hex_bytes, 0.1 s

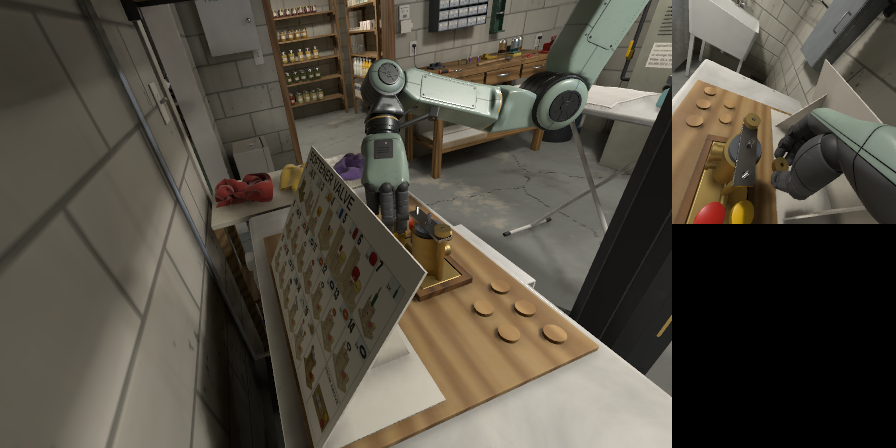R 71 332 493, -1 100 -3, -16 -3 -99, 19, tips 19 36 148, 31 74 149, 8 74 150, -13 51 68. Base. Camera 476, -7 55 83, 99 13 0

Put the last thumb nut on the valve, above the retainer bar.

8477B67618007F78F0F6E800800800800800800800800800800800800800800800
